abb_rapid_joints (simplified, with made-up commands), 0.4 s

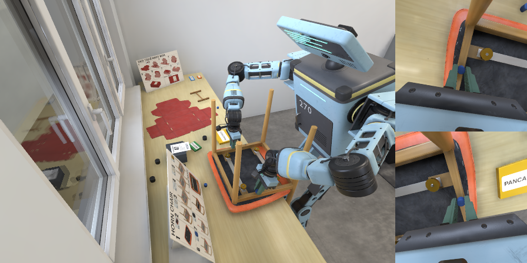R joints 103 35 -112 105 79 -68 74, 437 -160 89, 0 -1 -100, -1 -100 1, 17. L joints 112 36 -126 117 58 -58 94, 435 171 88, 27 -1 -96, 0 -100 1, 17. Torso joints 473. Base. Camera 807 709 945, -15 -77 -62, -97 24 -6
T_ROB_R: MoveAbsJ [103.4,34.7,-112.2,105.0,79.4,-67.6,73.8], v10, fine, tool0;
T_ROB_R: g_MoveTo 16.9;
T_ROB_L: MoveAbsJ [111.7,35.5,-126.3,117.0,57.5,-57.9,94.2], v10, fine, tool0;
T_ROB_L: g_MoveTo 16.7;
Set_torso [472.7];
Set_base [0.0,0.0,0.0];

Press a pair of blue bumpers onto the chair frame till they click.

T_ROB_R: MoveAbsJ [103.0,34.6,-112.3,104.7,78.9,-67.4,73.8], v10, fine, tool0;
T_ROB_R: g_MoveTo 0.0;
T_ROB_L: g_MoveTo 0.0;
